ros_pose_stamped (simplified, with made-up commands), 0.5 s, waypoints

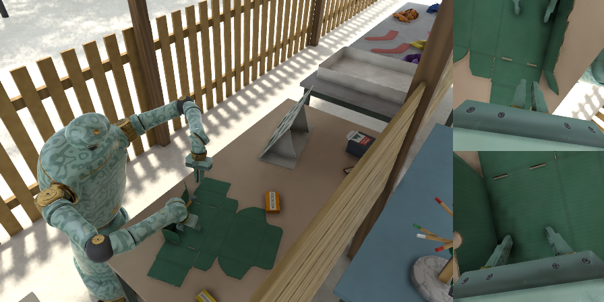R 580 -20 18, 0 38 -92, 100 0 0, 70. L 552 159 112, 2 -21 -98, -100 -1 -2, 12. Base. Camera 1064 -775 1178, -28 71 -65, 94 35 -3
right_pose: {position: {x: 0.5803, y: -0.0195, z: 0.0177}, orientation: {x: -0.692, y: -0.695, z: -0.137, w: 0.138}}
right_gripper: {position: 0.0698}
left_pose: {position: {x: 0.5520, y: 0.1590, z: 0.1117}, orientation: {x: 0.706, y: -0.700, z: 0.082, w: 0.070}}
left_gripper: {position: 0.0121}
base: {forward: 0.0000, left: 0.0000, turn_left: 0.000}

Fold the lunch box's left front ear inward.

right_pose: {position: {x: 0.5794, y: -0.0194, z: 0.0032}, orientation: {x: -0.693, y: -0.695, z: -0.133, w: 0.139}}
right_gripper: {position: 0.0701}
left_pose: {position: {x: 0.4442, y: 0.1511, z: 0.1110}, orientation: {x: 0.706, y: -0.700, z: 0.077, w: 0.074}}
left_gripper: {position: 0.0117}
base: {forward: -0.0002, left: 0.0000, turn_left: 0.000}
